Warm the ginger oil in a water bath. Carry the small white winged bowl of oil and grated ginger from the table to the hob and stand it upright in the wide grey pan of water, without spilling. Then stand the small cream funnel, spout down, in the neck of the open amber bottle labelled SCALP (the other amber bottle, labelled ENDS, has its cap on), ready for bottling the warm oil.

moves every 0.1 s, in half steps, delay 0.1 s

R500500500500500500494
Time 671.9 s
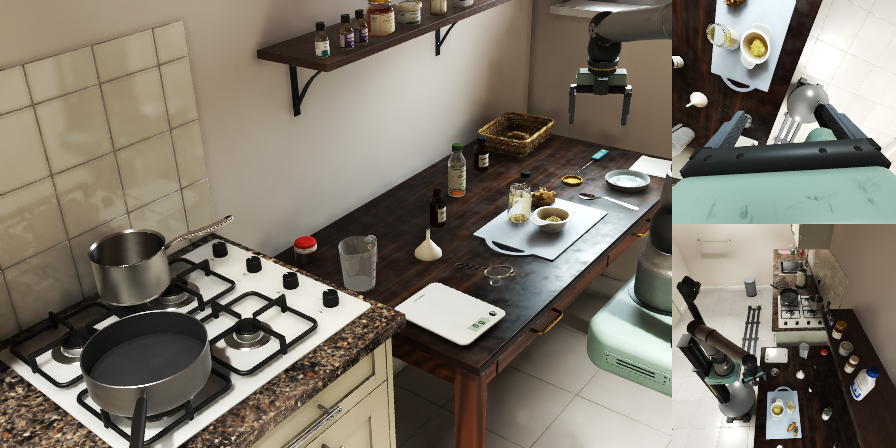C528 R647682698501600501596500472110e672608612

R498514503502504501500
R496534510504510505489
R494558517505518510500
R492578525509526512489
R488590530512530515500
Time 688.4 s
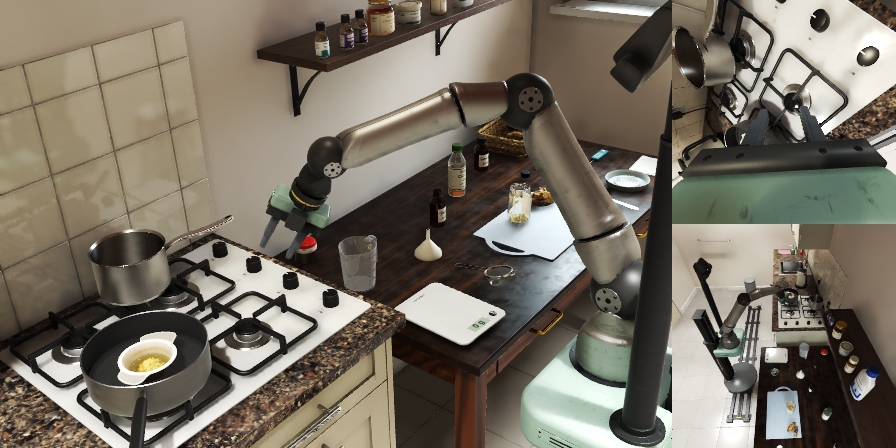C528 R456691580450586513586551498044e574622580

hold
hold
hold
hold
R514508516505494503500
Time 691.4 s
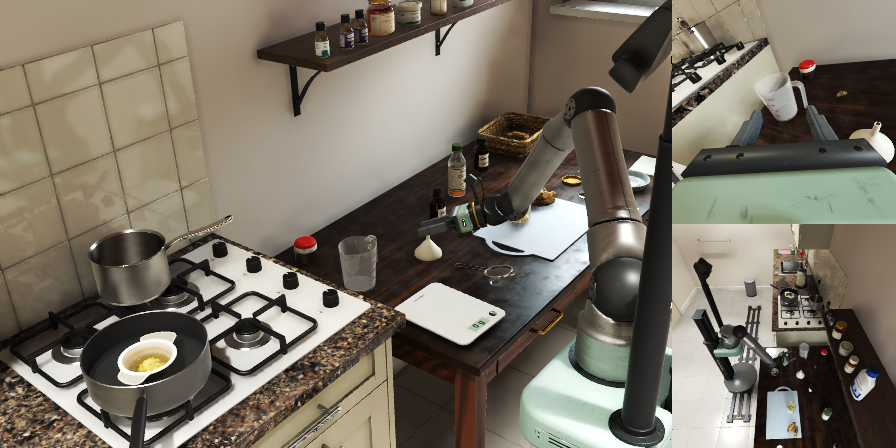C528 R537738679405529513520523595062e618645623

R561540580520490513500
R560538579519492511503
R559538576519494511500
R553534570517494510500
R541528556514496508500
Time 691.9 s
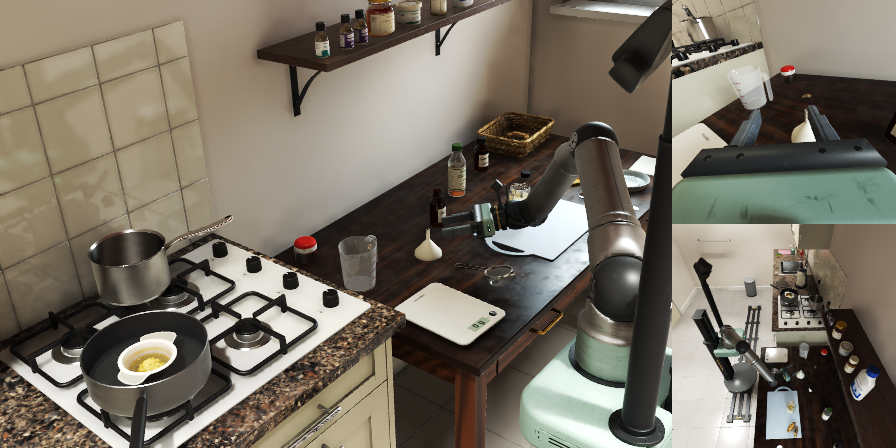C528 R554748700402516509510506599065e625669635

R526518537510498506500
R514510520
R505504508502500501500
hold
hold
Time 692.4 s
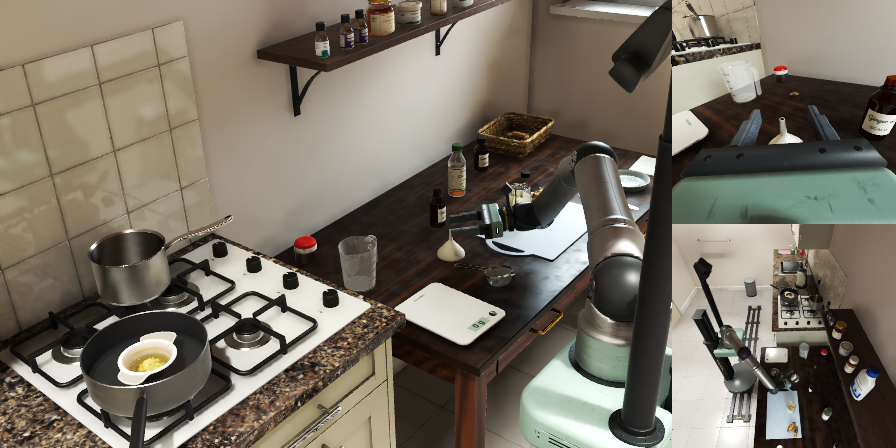C528 R559752708401512508508500600065e627682639

R494514499500500500479
R490528496500500500462
R489534495
R490528496
R494518499
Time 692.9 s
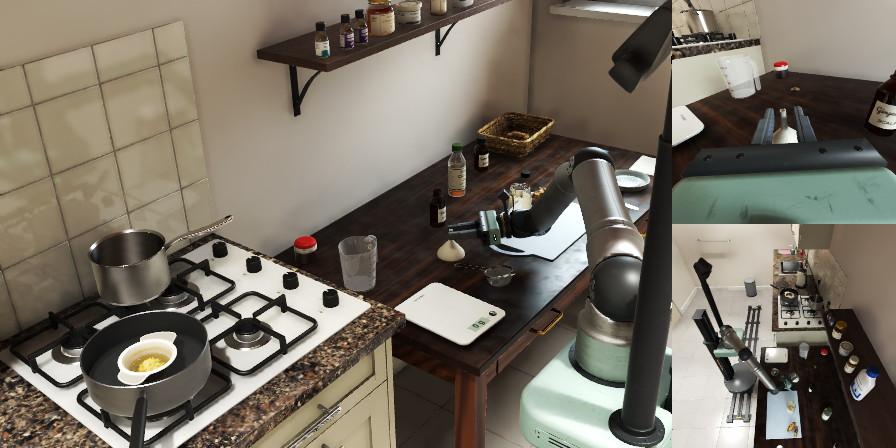C528 R557757707401512508508500600027e626685640

hold
hold
R500500500500500500481
hold
hold
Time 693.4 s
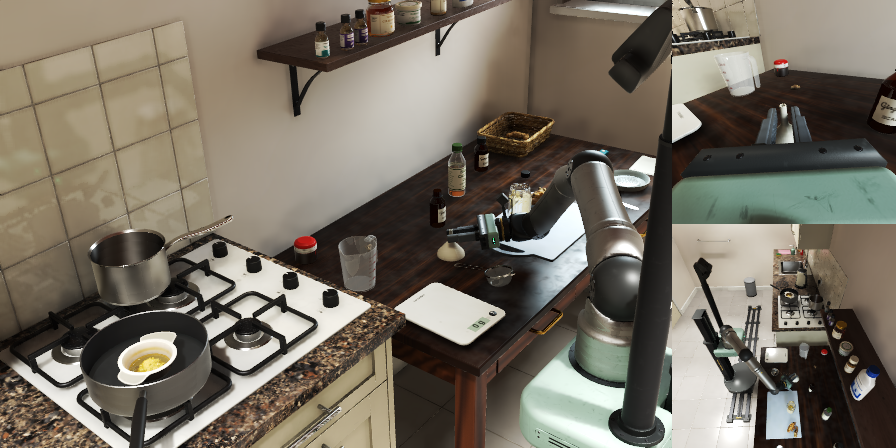C528 R556759707401512508508500600010e626687640

hold
hold
hold
R499470502495502501500e509476494
R500442504487504502500
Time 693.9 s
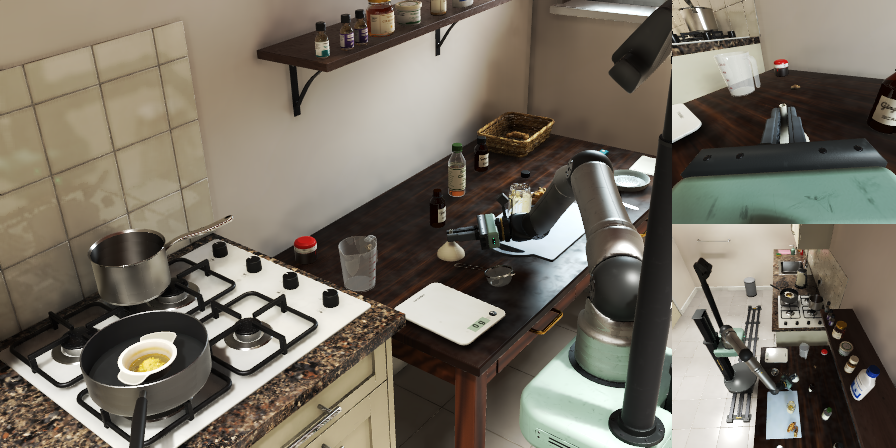C528 R556759707401512508508501600010e626687640

R503446511477506503500
R502470515469510505500
R503478518465510504500
R503480518465510504500
R500482519464512506500
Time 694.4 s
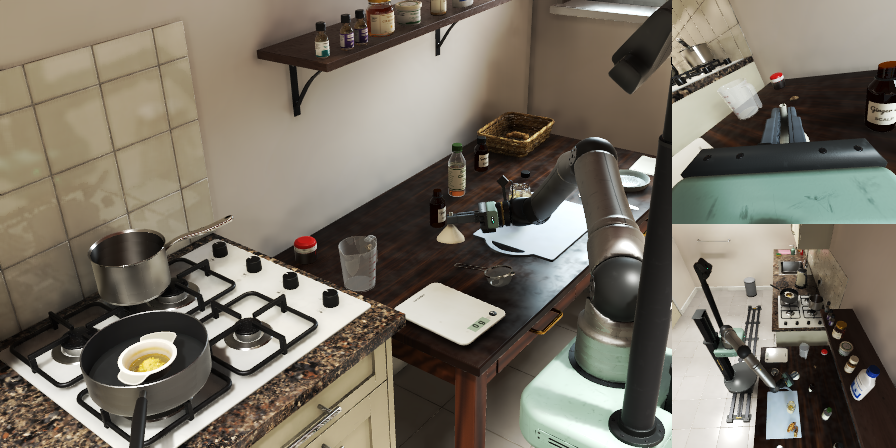C528 R557747710401512513515526595010e626679638

R501480517464512506500
R501480517465510507500
R502482520465510507500
R502482520464510509500
R501480517464512509500
